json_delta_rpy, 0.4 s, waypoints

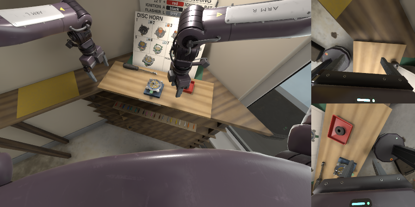R 452 -129 141, 1 0 -100, -99 -12 -1, 56. L 625 247 114, 0 0 -100, 92 -40 0, 110. Base. Camera 124 -6 590, 50 -5 -86, -9 -100 0

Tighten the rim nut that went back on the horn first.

{"right": {"position": {"x": -41.2, "y": -56.6, "z": 8.0}, "rotation": {"roll": -0.2, "pitch": 0.6, "yaw": 0.1}, "grip": 0.76}, "left": {"rotation": {"roll": -0.2, "pitch": 0.1, "yaw": -0.4}}, "base": {"forward": 0.1, "left": 0.3, "turn_left": 0.0}}
